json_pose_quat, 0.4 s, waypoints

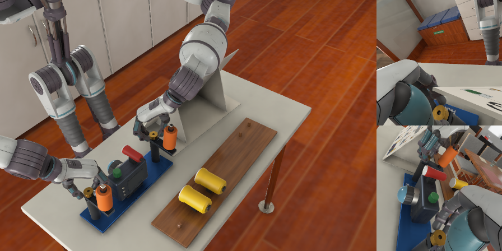R 478 -370 153, 1 -1 -100, 47 88 0, 27, tips 20 33 153, 34 81 154, 8 81 154. L 479 -69 155, 0 1 -100, 68 73 1, 27, tips 22 -33 153, 34 -81 154, 9 -80 154. Base. Camera 1124 -718 1080, -43 57 -70, 80 60 0
{"right": {"position": [0.478, -0.370, 0.153], "rotation": [0.004, 0.244, 0.970, -0.003], "gripper": 0.027, "thumb": [0.020, 0.033, 0.153], "index": [0.034, 0.081, 0.154], "middle": [0.008, 0.081, 0.154]}, "left": {"position": [0.479, -0.069, 0.155], "rotation": [0.000, 0.368, 0.930, 0.005], "gripper": 0.027, "thumb": [0.022, -0.033, 0.153], "index": [0.034, -0.081, 0.154], "middle": [0.009, -0.080, 0.154]}, "base": [0.000, 0.000, 0.000]}

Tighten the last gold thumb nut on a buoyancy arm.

{"right": {"position": [0.478, -0.369, 0.155], "rotation": [0.003, -0.038, 0.999, -0.003], "gripper": 0.030, "thumb": [0.021, 0.032, 0.153], "index": [0.034, 0.082, 0.154], "middle": [0.009, 0.083, 0.154]}, "left": {"position": [0.478, -0.068, 0.155], "rotation": [0.001, 0.089, 0.996, 0.003], "thumb": [0.022, -0.034, 0.152], "index": [0.034, -0.080, 0.154], "middle": [0.009, -0.081, 0.154]}}
